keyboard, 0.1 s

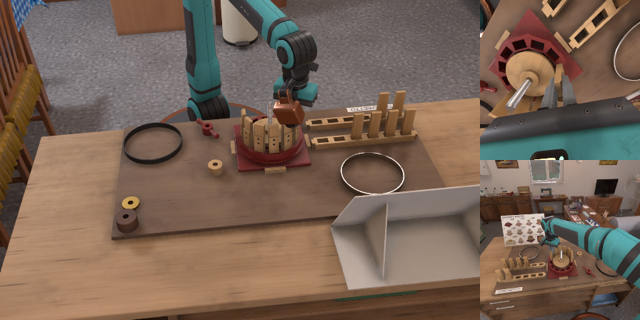R 113 915 1194, 0 100 0, 91 0 -42, 11. Camera 1049, -3 66 75, 100 4 0

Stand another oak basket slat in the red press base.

> z13
